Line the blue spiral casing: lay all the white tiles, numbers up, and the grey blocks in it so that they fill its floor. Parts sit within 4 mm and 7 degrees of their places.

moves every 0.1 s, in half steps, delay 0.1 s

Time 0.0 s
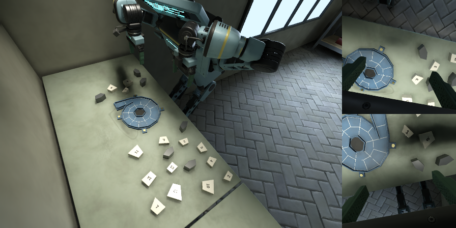C552 R463627445500600500447499585110e437589515 L523625404501600500554500416110e596577384

hold
B502502506
B505508520
B510515537
B514521551
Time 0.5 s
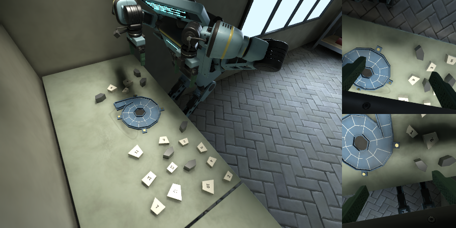C552 R465626440500600500443500582110e436589511 L527625401501600500557499418110e600577384

B516525559
B516524559
B514521553
B511516540
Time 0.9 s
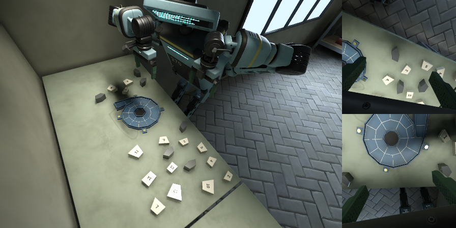C552 R481627410500600501428499570110e439589472 L549625384501600500572500431110e625577382

B506509521
hold
hold
hold
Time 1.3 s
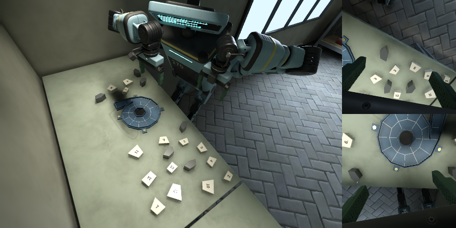C552 R485627405500600501426499567110e441589465 L554625381501600500575500433110e630577382

hold
hold
hold
hold
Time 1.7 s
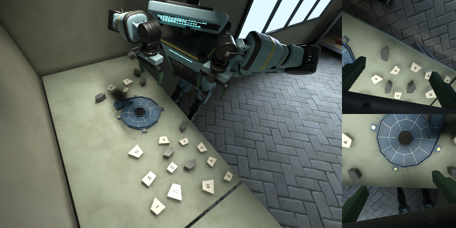C552 R485627405500600500426499567110e440589466 L553625382501600500574500433110e630577382

hold
hold
L501500498
L505500496500502500500
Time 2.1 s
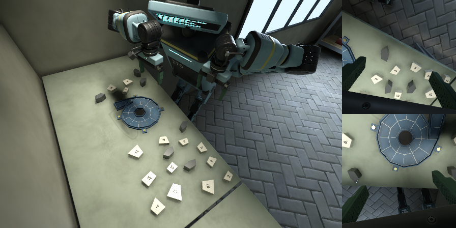C552 R485627405500600500426500567110e440589466 L553625382501600500575500433110e630577382

L508500496e511504505
L512500493499502502500e514504507
L514502493499504502500e517508507
L517502492501506503500e520510509
